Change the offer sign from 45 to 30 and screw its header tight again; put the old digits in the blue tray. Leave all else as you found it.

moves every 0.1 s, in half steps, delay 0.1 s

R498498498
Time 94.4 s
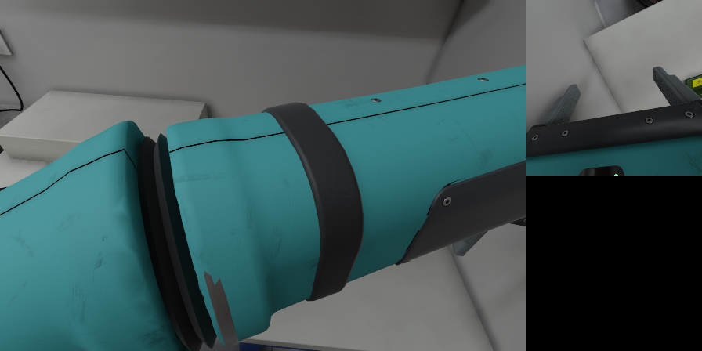C544 R578579296500600500403500525110

R491498505
R480498514500502500500
R460500532500508500500
R440500550500516500489
R427500565500526498500
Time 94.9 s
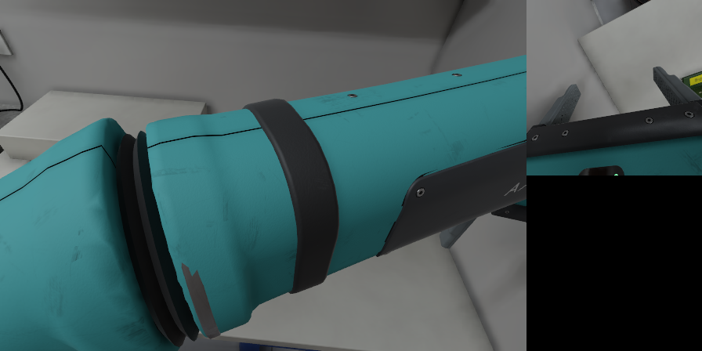C544 R574579300500600500404500528109

R420502570500534498489
R420502570502540500500
R418504572502542500490
R418504572502542500500
R418502572502542500491
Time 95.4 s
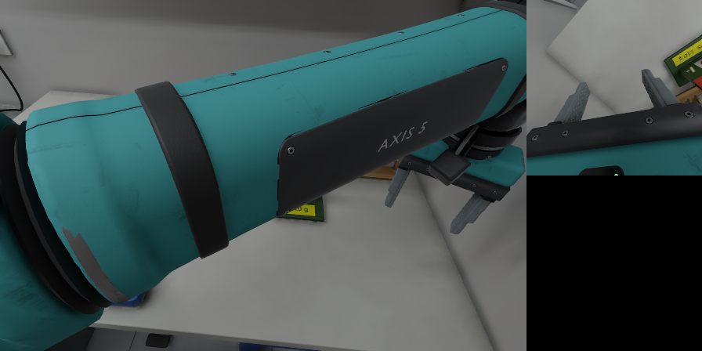C544 R556580316500600499416501555079

R418502570502542500500
R420502570502542500490
R418502572500542500500
R418502572502542500492
R420504572502542500500
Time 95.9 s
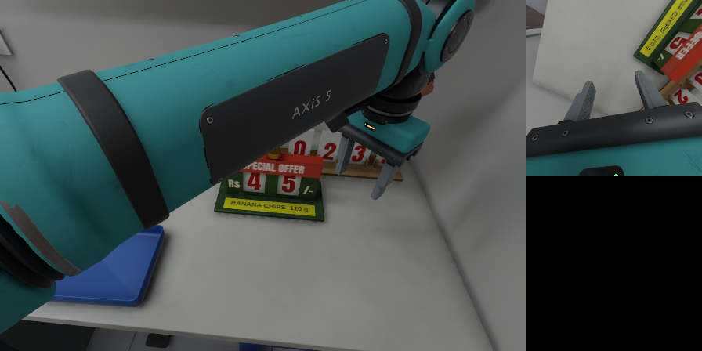C544 R538581333501600499439501580052

R420504570502542500500
R420504572502542502500
R420502572502542502500
R420502570502538500500
R422502570500532500500
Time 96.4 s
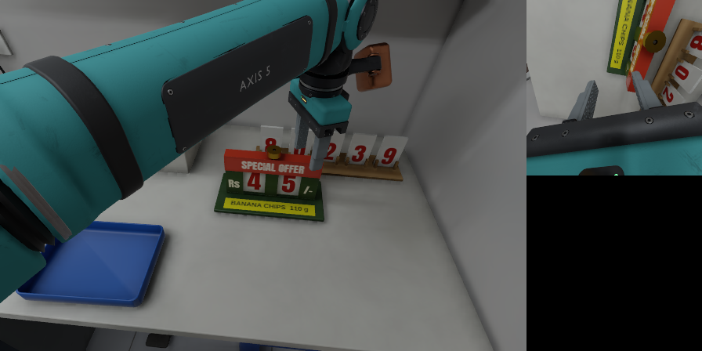C544 R520582350500600500470500595052

R433502559500522500500
R451502545
R469500525502504502500
hold
hold
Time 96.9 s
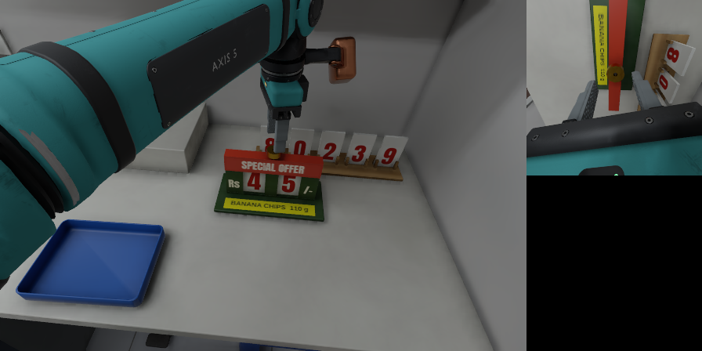C544 R507583361500600499483501598052

hold
hold
hold
R498496498
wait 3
R498508498
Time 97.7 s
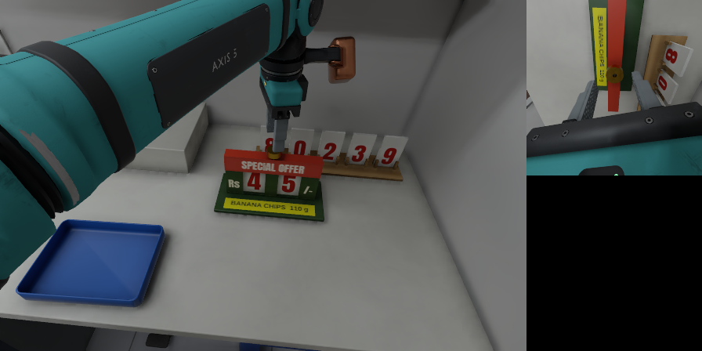C544 R507583361500600500482500598052

R500520498
R500534498
R500540498
R498536498
R498524498
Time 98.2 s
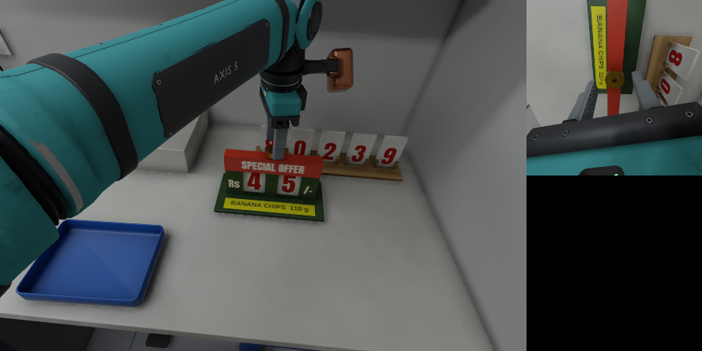C544 R507589361500600500482500598052

R498512498
hold
hold
R498498498500500498467
hold
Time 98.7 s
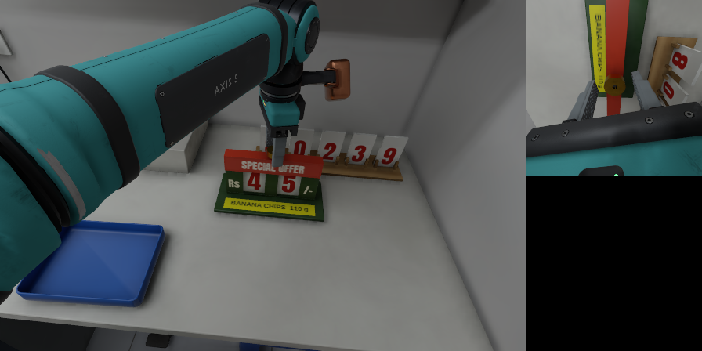C544 R507592361500600500482500598052

R498498498500500500500
hold
hold
hold
R500498498500458500500
R500498498500416500500
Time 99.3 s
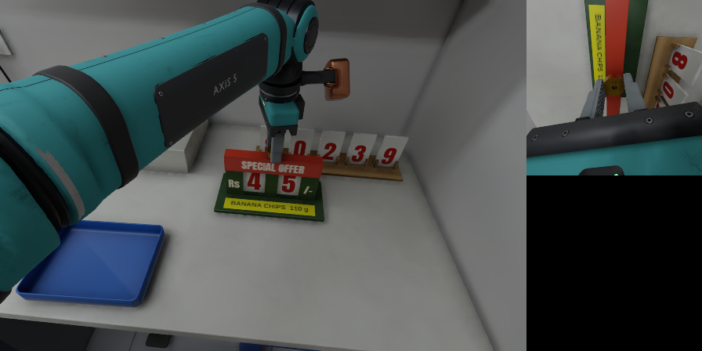C544 R507592361500600500482500598028

R500498498500386500500
R500498498500384500500
R498498498500384500500
R498498498500384500500
R498498498500382500500
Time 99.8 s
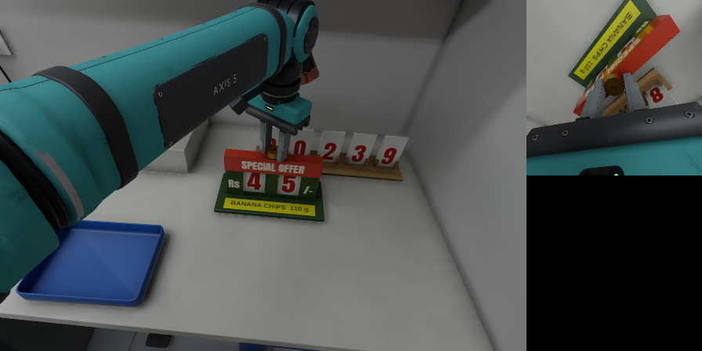C544 R507592361500600500417500556028

R498498498500382500500
R498498498500384500500
R498498498500384500500
R498498498500384500500
R498498498500382500500
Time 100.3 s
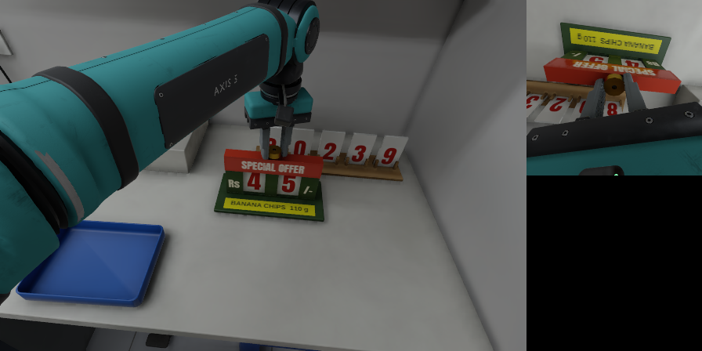C544 R508592361500600500406500465028

R498498498500382500500
R496498498500384500500
R496498498500384500500
R496498498500384500500
R496498498500382500500
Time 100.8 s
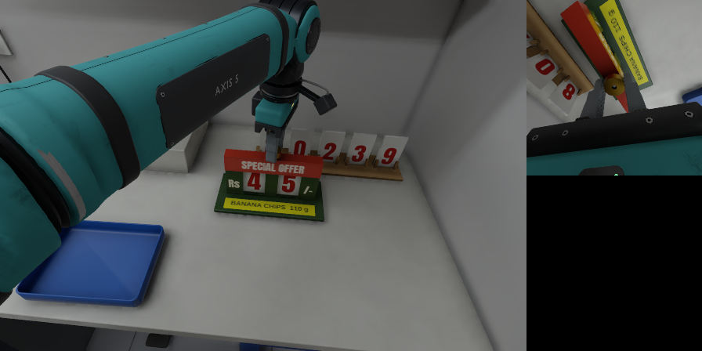C544 R508592361500600500474500403028

R496498498500384500500
R496498498500384500500
R496498496500390500510
R496498496500424500500
hold
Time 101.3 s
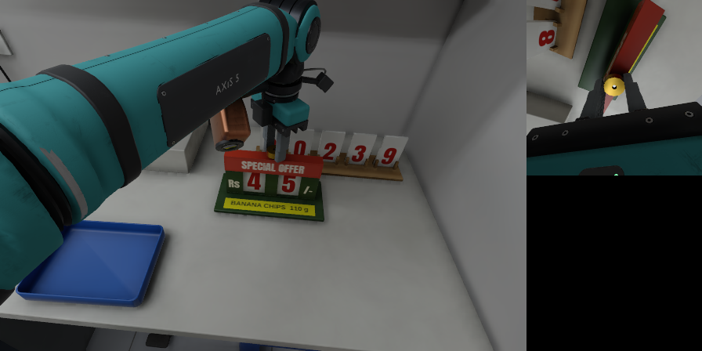C544 R508592361500600500563500422029

hold
R500498500500508500500
R500498500500546500500
R498496498500590500500
R498496498500620500500
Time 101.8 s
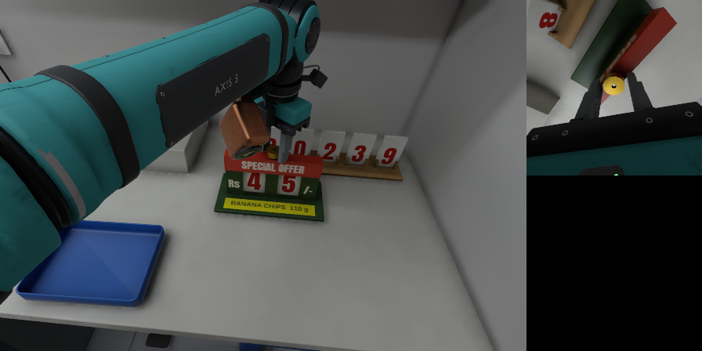C544 R507592361499600500568500426038

R498498498500628500500
R500498498500628500500
R500498498500628500500
R498498498502628500500
R498498498502628500500
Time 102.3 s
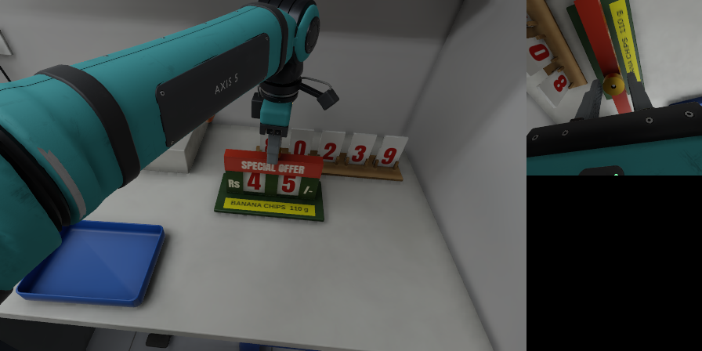C544 R507592361500600500485500401038

R498498498502628500500
R500498498500628500500
R498498498500628498500
R498498498500628498500
R498496498502628498500
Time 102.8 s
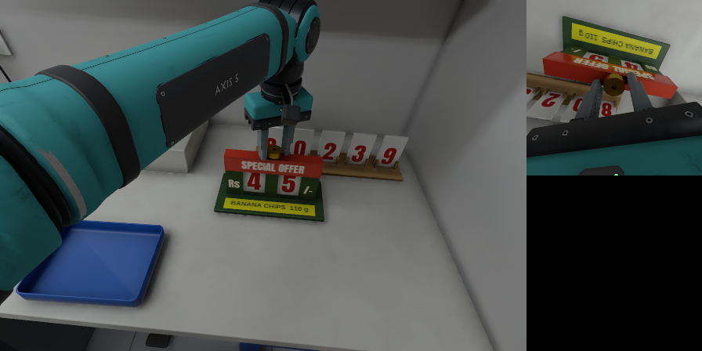C544 R508592361500600500404500473038

R498498498502626500500
R498498500500626500500
R498498500500628500500
R500498500500628498500
R500498498500628498500
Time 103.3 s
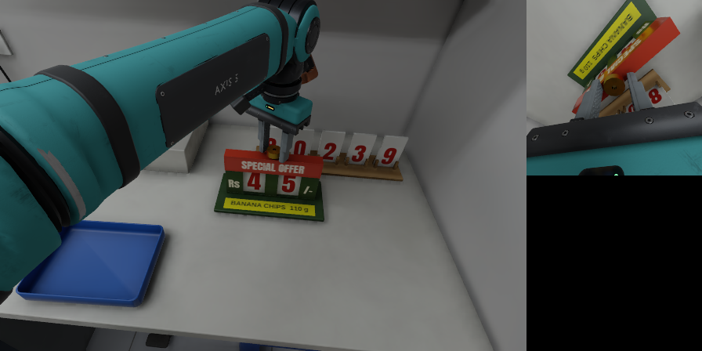C544 R507592361499600500428500569038

R498498498500628498500
R498498498500628500500
R498498498500628500500
R498498498498628500500
R498498498498628500500
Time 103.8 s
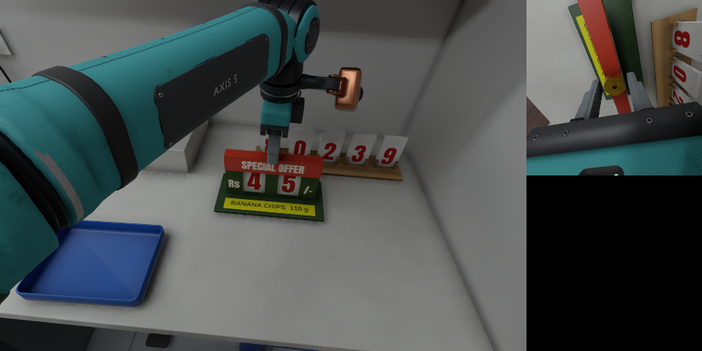C544 R507592361500600501523500597038

R498498498498626500500
R500496498500626500500
R500498498500628500500
R498498500500628500500
R498498498500620502500
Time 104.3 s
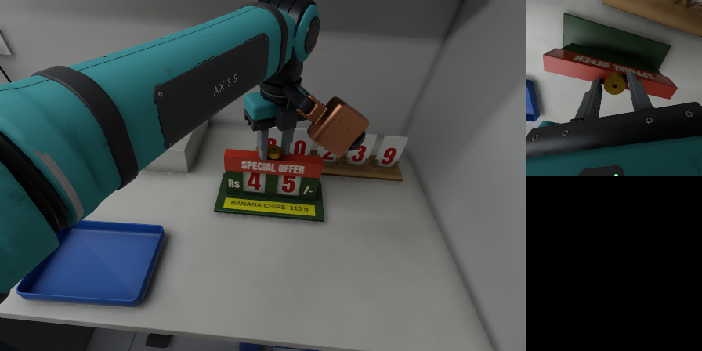C544 R507592361500600500596500530038

R498498498500580502500
R500498498500538502500
hold
R498498498498500500481
R498498498
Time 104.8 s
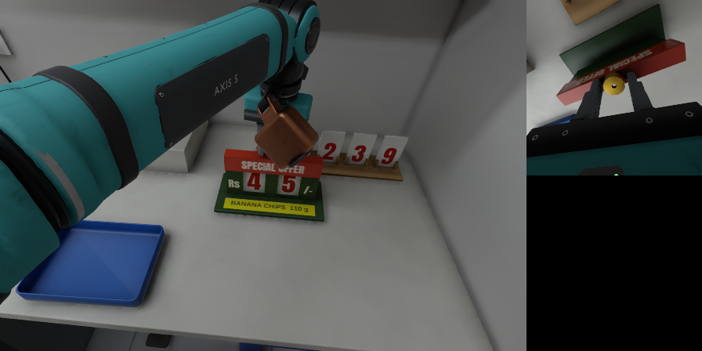C544 R507592361500600500596500473038

hold
hold
hold
hold
R498496500502454500500
R498496500502408500500
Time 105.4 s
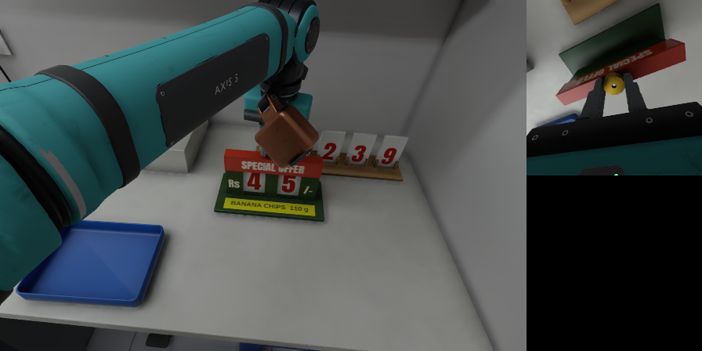C544 R507592361500600499597500474029

R498496500500376500500
R498496500500372500500
R498496500500372500500
R498496500502372500500
R496496500502370500500
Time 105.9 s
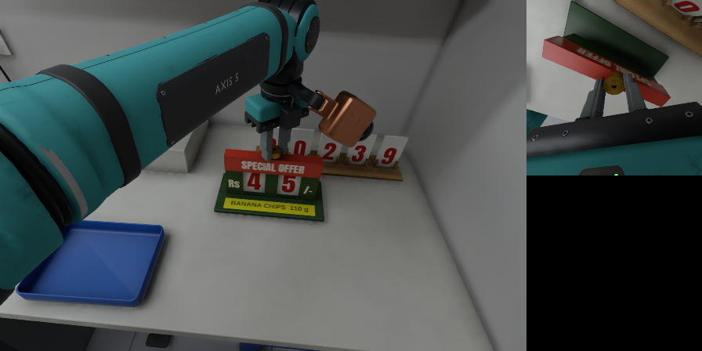C544 R508592361500600499582500557029

R496496498502370500500
R496496498500370500500
R496496498500372500500
R496496498500372502500
R496496498500372502500
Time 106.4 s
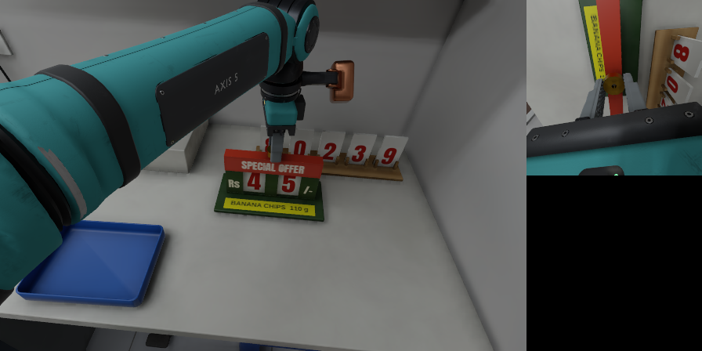C544 R508592361501600500482500598029

R496496498500372502500
R496496498500372500500
R496496496500370500500
R496496496500370500500
R496496496500370502500
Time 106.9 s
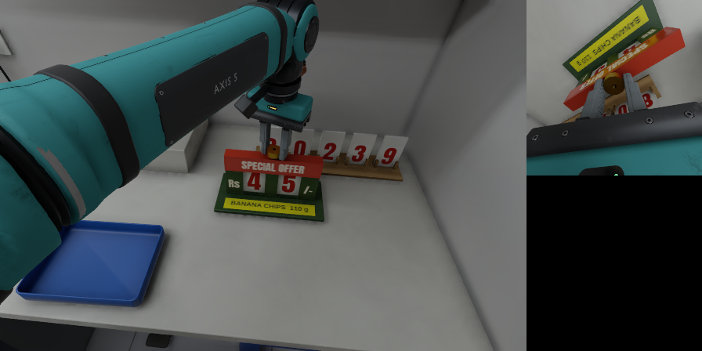C544 R508592362501600500406501535029

R496496496500372502500
R498498496500372500500
R498498496498372500500
R498498496498372500500
R498498496498372500500
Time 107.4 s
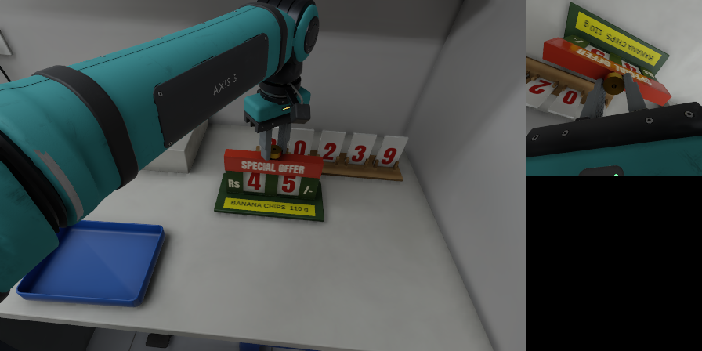C544 R507592361500600501422501437029

R500496496498372500500
R500496496498370500500
R500496498498372500500
R500498498498372500500
R500498498498372500500
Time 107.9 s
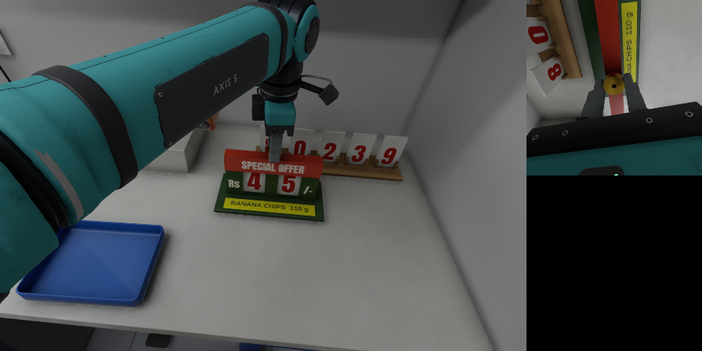C544 R507592361500600501515501401029

R500498498500380500510
R500498498500418498500
R500498500500462498500
hold
R498496498500508500500
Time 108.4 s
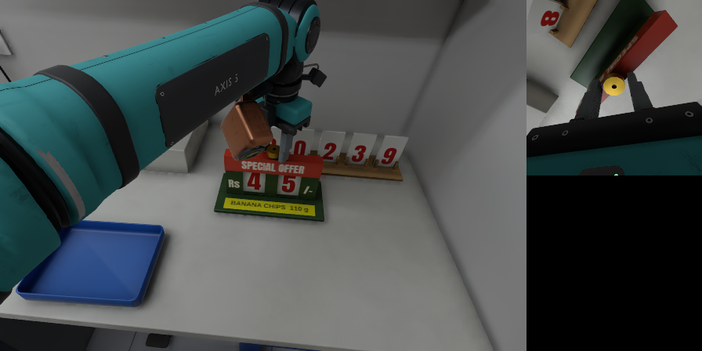C544 R507592361500600500574500433039

R498496498500548500500
R498496498500590500500
R500498498500620500500
R500498498500628500500
R500498498500628500500
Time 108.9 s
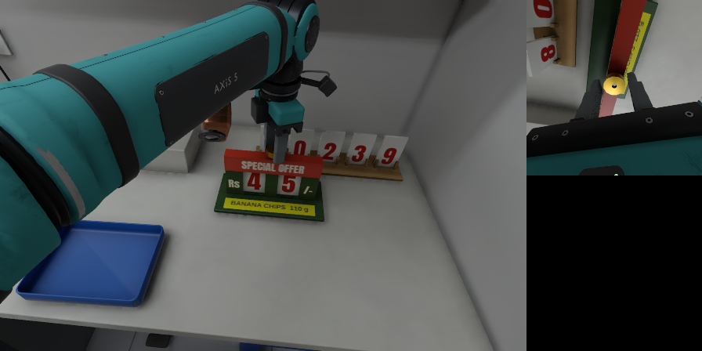C544 R507592361500600500526500403039

R498498498500628500500
R498498498502628500500
R498498498502628500500
R498498498502628500500
R498498498502628500500
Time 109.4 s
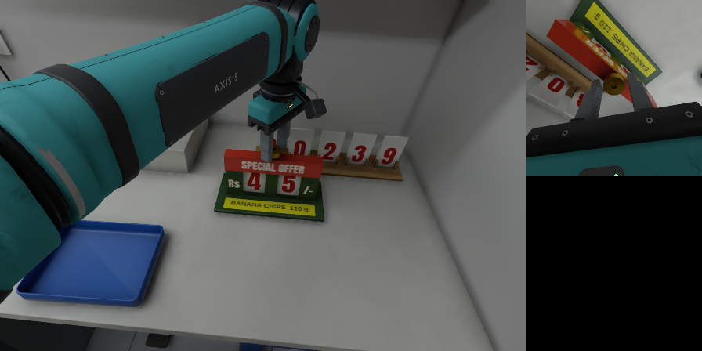C544 R507592361500600500430500429039

R498498498500628500500
R498498498500628500500
R500498500500628498500
R500498498500626498500
R498498498500626498500
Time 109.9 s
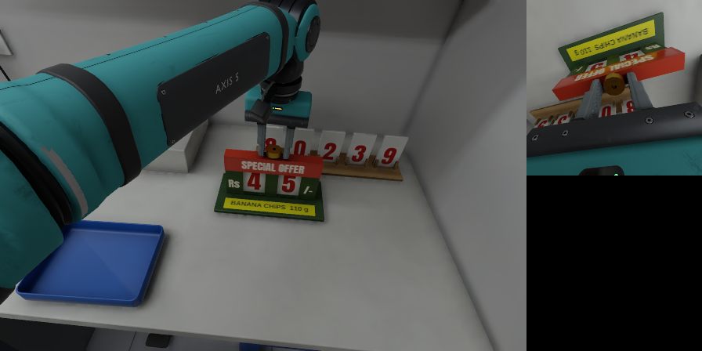C544 R508592361500600499403500525039

R498498498502628498500
R498498498500628498500
R498496498500628498500
R498498498500628500500
R498498500500628500500
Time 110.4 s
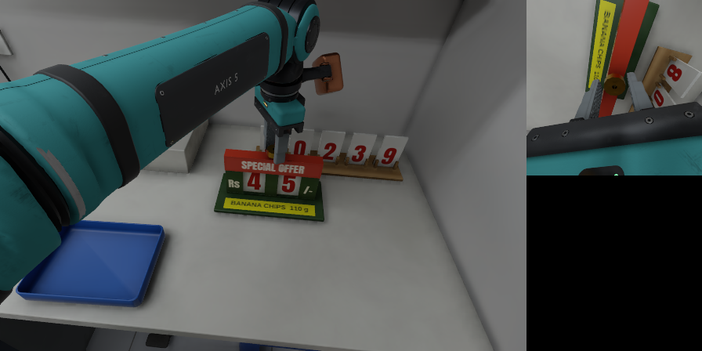C544 R507592361500600500472500596039

R498498498500628500500
R500498498498626500500
R500498498498626500500
R500498500498628500500
R498498500500628500500
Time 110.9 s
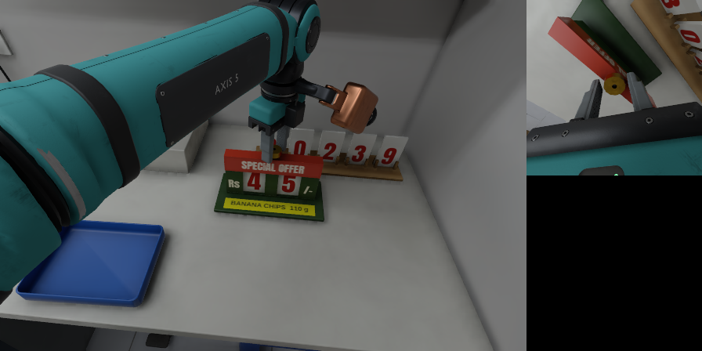C544 R508592361500600500568500573039

R498496498500628500500
R498496498500628500500
R498498498498620500500
R498500498498582500500
R498498498
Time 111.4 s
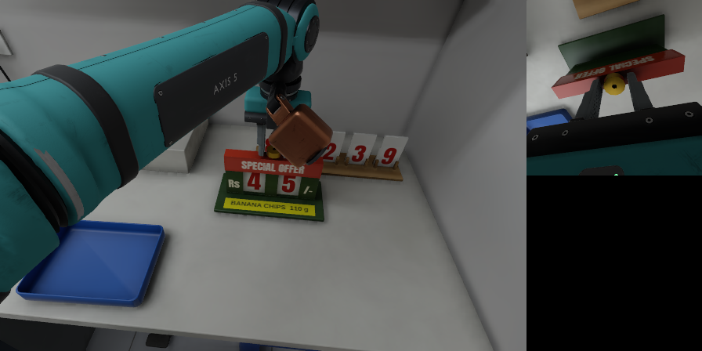C544 R507592361500600500598500481039

hold
R500498498500500502481
hold
R498498498
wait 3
R498498500500452500500
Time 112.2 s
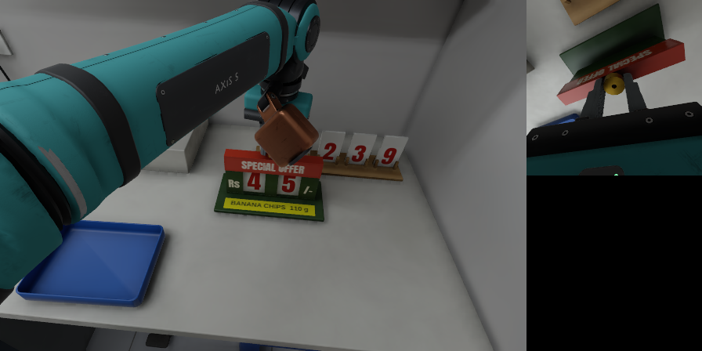C544 R507592361500600499596500473029

R498498500500406500500
R498498500500376500500
R498498498502372500500
R498498498502372500500
R498498498500372500500
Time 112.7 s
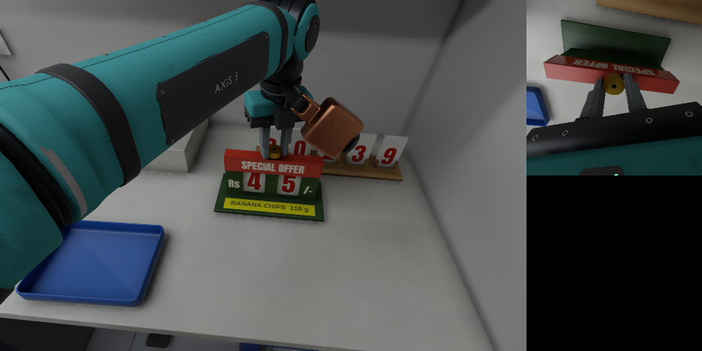C544 R508592361500600499596500529029

R498498498500372500500
R498498498500370500500
R498498498500370500500
R498498498500372500500
R498498498500372500500
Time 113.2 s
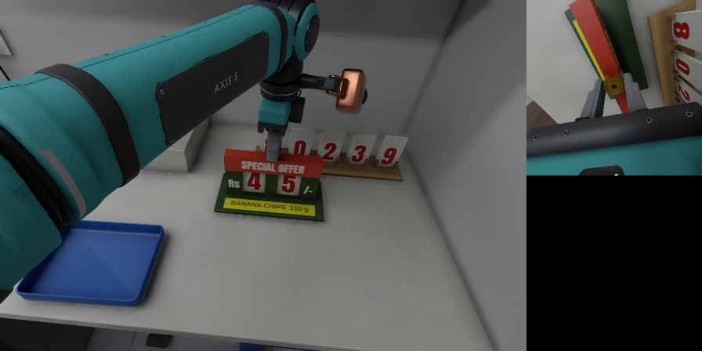C544 R508592361500600500513500599029

R498498498500372500500
R498498498500372500500
R498498498500372500500
R498498498500372500500
R498498498500372500500
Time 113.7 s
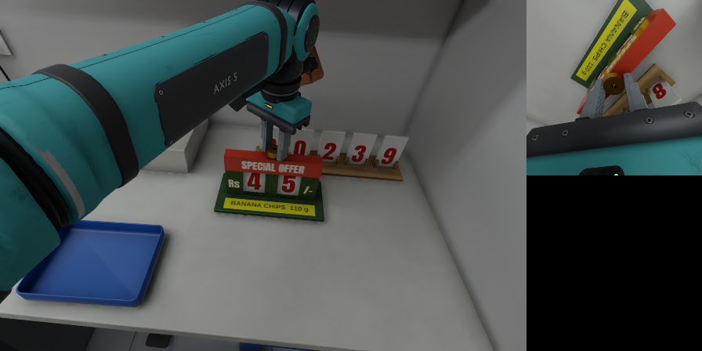C544 R508592361501600500428500569029

R498498498500374500500
R498498498500374500500
R498498498500372500500
R498498498500372500500
R498498498500372500500
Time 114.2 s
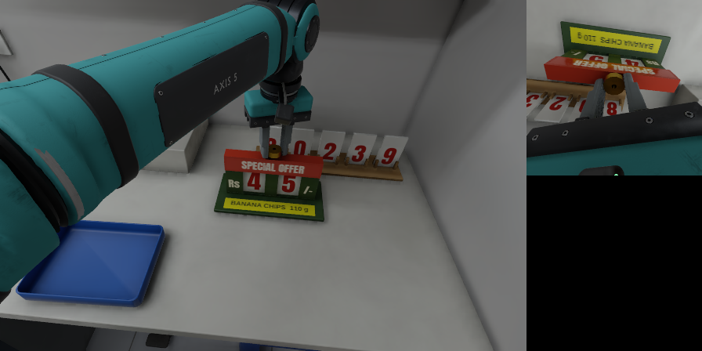C544 R507592361500600501404500473029

R498498498500372500500
R498498498500372500500
R498498498500372500500
R498498498500372500500
R500498498500372500500
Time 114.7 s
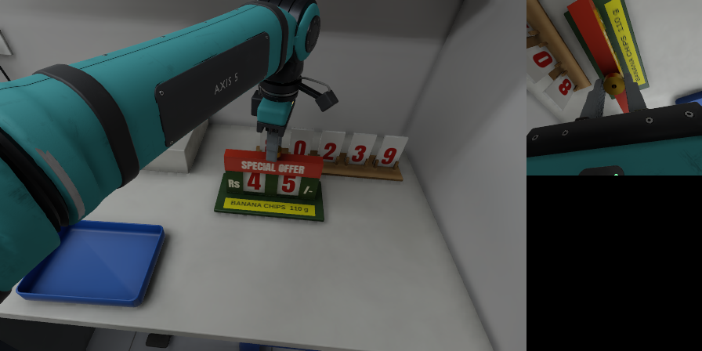C544 R507592361500600500484500401029

R500498498500372500500
R500498498500380500510
R498498498500418498509
hold
R498498498
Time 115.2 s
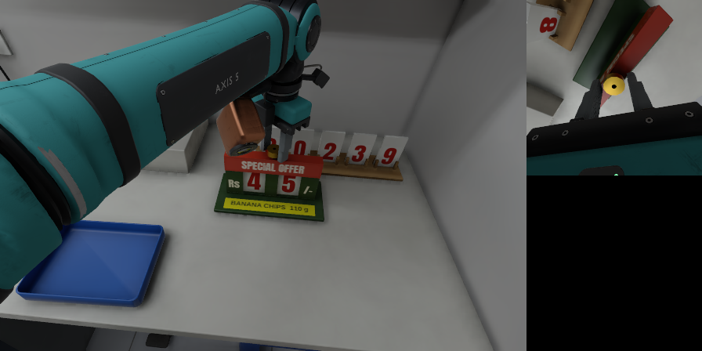C544 R507592361499600500571500430038

R500498498500508500500
R500498500500546500500
R498498500500590500500
R498498498500620500500
R498498498500628500500
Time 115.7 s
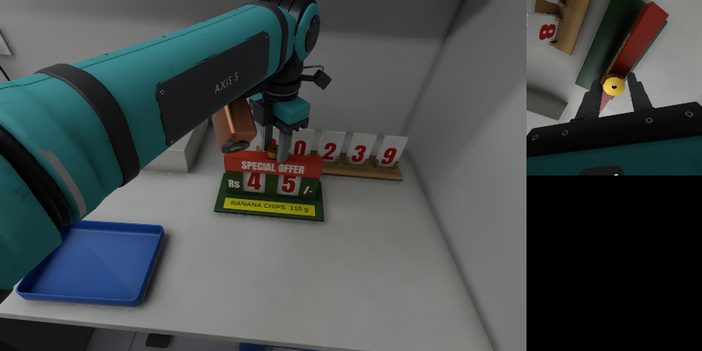C544 R507592361500600500554500416038

R498498498502628500500
R498498498502628500500
R498496498502628500500
R500496498502628500500
R500498498502628500500
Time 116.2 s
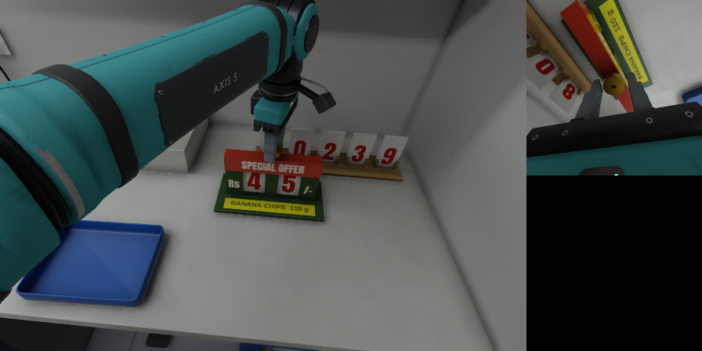C544 R507592361500600500455500411038

R498498498502628500500
R498498498500628500500
R498498498500628500500
R500498498500628500500
R498498498502628498500
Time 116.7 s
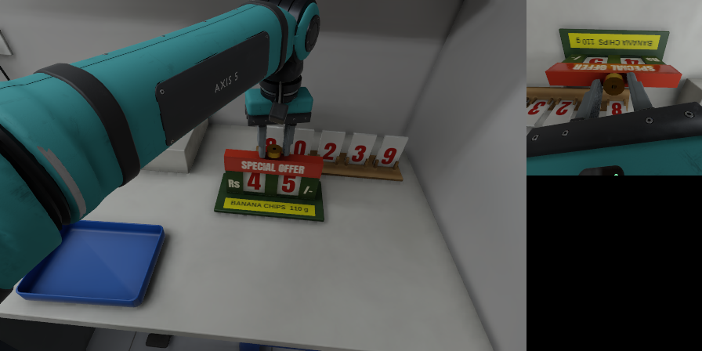C544 R507592361500600500400500494038

R498498498500626498500
R498498498500626498500
R500498500500628500500
R498498498500628498500
R498498498500628498500
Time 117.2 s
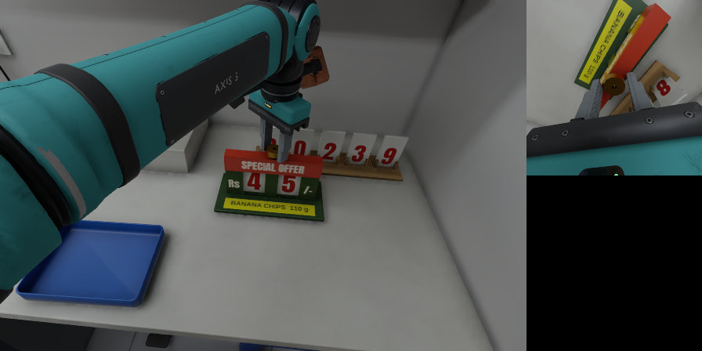C544 R507592361500600500435500576038

R498496498500628498500
R498496500500628500500
R498498500500628500500
R498498498498626500500
R500498498498626500500
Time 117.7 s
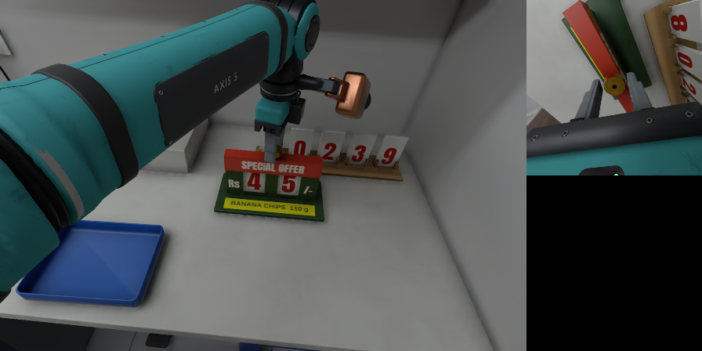C544 R507591361500600500533500594038

R500498498500628500500
R498498498500628500500
R498498498500628500500
R498498498500620502500
R500498500500582502500
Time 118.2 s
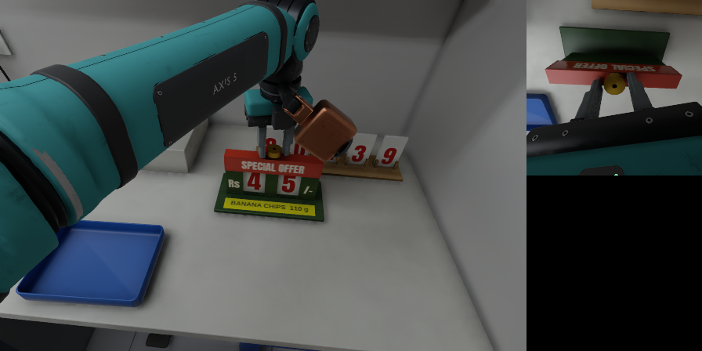C544 R507592361500600500600500509038

hold
hold
R498498498500500500481
hold
hold
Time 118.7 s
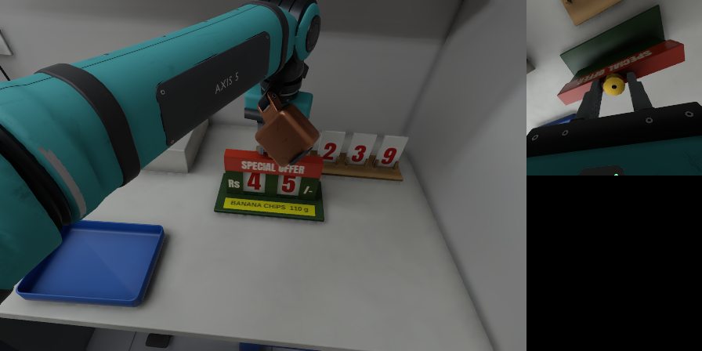C544 R507592361500600500596500473030

hold
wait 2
R498498498500454500500
R498498498500408500500
R498498498500376500500
R498498498500372500500
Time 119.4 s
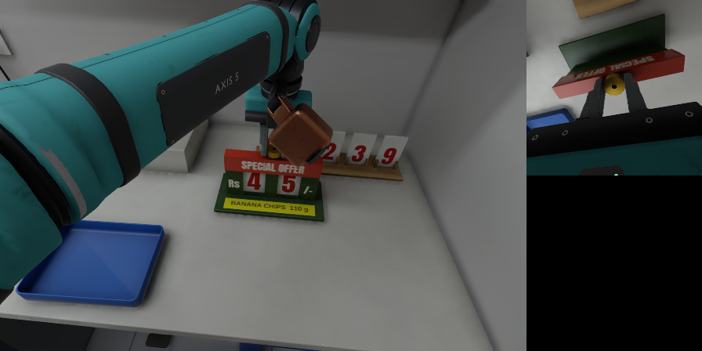C544 R507592361500600500599500489029

R498498498500372500500
R498498498500372500500
R498498498500372500500
R498498498500372500500
R498498498500372500500
